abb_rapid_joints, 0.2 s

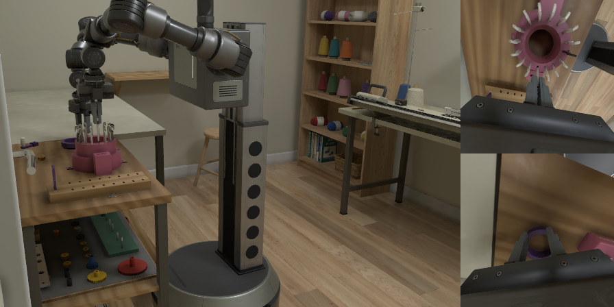R joints 105 43 -123 117 -64 0 132, 457 -310 60, 0 0 -100, -47 88 0, 37. L joints 113 8 -109 105 -69 18 -85, 477 60 178, 0 0 -100, -100 3 0, 3. Torso joints 682. Base. Camera 807 1631 531, -45 -85 -29, -88 47 2
T_ROB_R: MoveAbsJ [104.6,42.9,-123.2,116.6,-64.5,-0.3,132.2], vmax, fine, tool0;
T_ROB_R: g_MoveTo 36.5;
T_ROB_L: MoveAbsJ [113.5,8.1,-109.1,105.1,-68.7,18.4,-85.2], vmax, fine, tool0;
T_ROB_L: g_MoveTo 3.0;
Set_torso [682.4];
Set_base [0.0,0.0,0.0];

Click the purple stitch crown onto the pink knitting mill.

T_ROB_R: MoveAbsJ [105.3,41.2,-122.3,114.4,-65.2,1.9,132.0], vmax, fine, tool0;
T_ROB_L: MoveAbsJ [113.5,8.3,-109.2,105.1,-68.7,18.4,-85.3], vmax, fine, tool0;
T_ROB_L: g_MoveTo 0.0;
Set_base [0.2,0.0,0.0];
